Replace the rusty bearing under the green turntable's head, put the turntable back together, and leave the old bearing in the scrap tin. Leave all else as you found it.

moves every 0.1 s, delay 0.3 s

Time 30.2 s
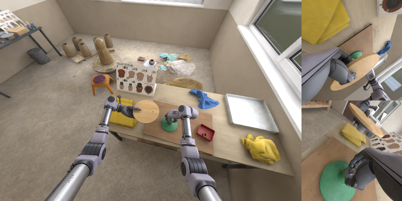C556 R543698334500600500408500539032t515522624i522569625m505569626r488561622l469562610e551637250 L482669342597480487479402494015t515462623i522431625m505432624r488435621l464416610e434635266

R500505501
R500503501
hold
hold
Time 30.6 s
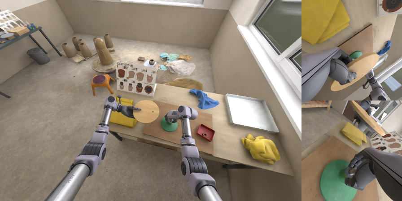C556 R543700334500600500408500539032t515522624i522569625m505569626r488561622l469562610e551636250 L482669342597480487479402494015t516463623i522432625m505433624r488436621l464416610e434635266

Rt502522495i499487497m500491497
R500501500t501507499i500496499m500497499
R500500500t500499500i500501500m500501500
R500498500r500501500l500501500
R500491500i500501500m500501500r500502500l500502500
R500481500t500500499i500501500m500501500
R500467501t500498500i500503500m500503500r500504500l499504500
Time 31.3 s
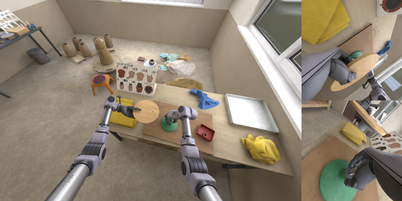C556 R543700334500600500408500539035t515520624i523570626m505570626r488561622l469562610e551636251 L482669343597480487479402494015t516463623i522432625m505433624r488436621l464416610e434635265

R501458500t500495500i501506500m500506500r499509500l498508500 L501498501
R509456497t500493501i501509500m500509500r499512500l497514500 L505499500
R520462492t500492500i501510500m500510500r499513500l497515500 L512499499
R537474485t500492500i501509500m500510500r499514500l497513500 L523501497
